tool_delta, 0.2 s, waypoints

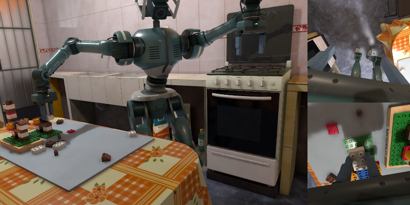R -557 300 1108, 0 100 1, -48 0 -88, 30. L 402 37 972, 0 100 0, -93 0 -37, 110. Base. Camera 411, -1 23 97, 100 6 0

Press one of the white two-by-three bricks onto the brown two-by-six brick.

R497500506500500500470 L500500500
